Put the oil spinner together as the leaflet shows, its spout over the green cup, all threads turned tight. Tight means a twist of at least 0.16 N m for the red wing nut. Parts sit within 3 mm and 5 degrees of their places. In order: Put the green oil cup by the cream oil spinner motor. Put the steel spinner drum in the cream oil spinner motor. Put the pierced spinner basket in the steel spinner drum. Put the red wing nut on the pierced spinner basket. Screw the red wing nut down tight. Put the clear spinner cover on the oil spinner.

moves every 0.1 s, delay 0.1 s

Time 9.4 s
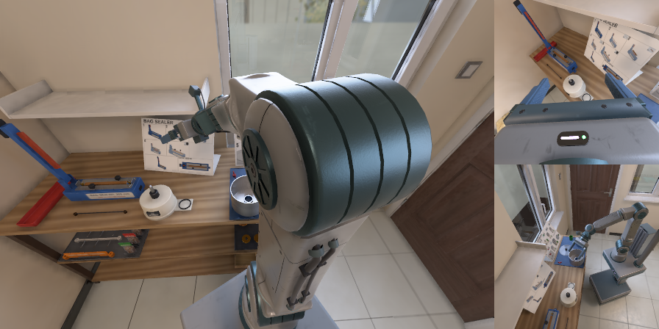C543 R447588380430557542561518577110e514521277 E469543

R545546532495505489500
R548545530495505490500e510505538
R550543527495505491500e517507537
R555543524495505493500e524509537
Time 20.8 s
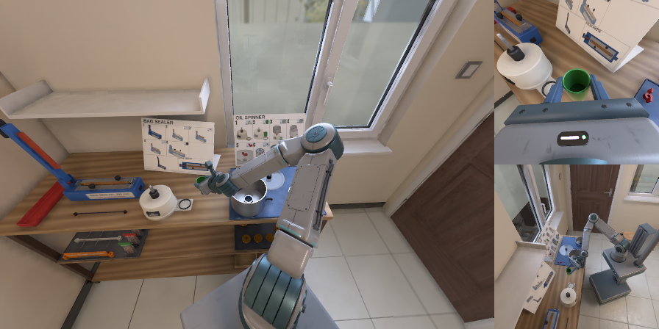C543 R444662392436555554564499577050e554577355 E469543

R454524480499484500500
R457525482500485500500
R469519486500489500500
R485509493
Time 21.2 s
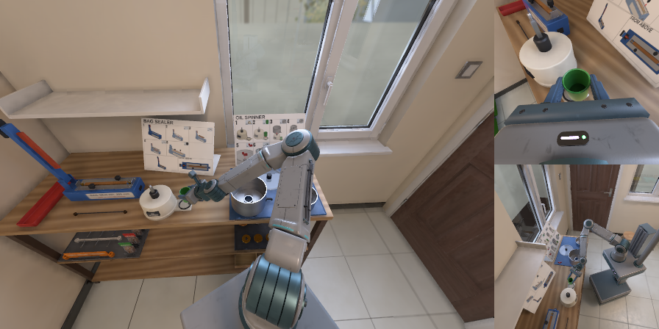C543 R425672384425555538545500589050e543588363 E469543

hold
hold
hold
R499506499
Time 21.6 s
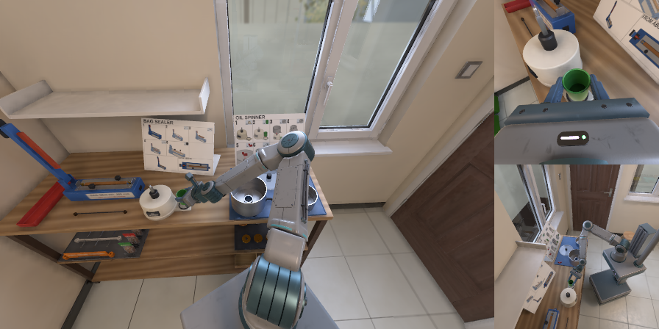C543 R423673383425555536543500590050e540591365 E469543

R498511499
R498513499
R499511500
R500510499
